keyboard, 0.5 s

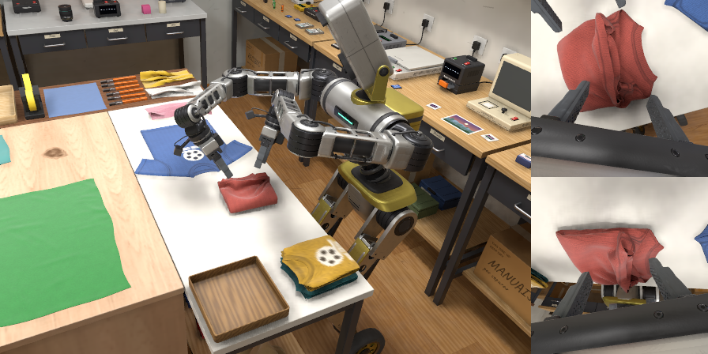R -85 829 1181, 53 85 -7, -35 29 89, 79. L 29 826 1231, -29 90 -33, 20 39 90, 81. Base. Camera 1767, 3 58 81, 100 -5 0

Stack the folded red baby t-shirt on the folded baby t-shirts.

R> d3 f4 s2 i1 z4 L> a2 f6 s3 i4 q17 j6 z7
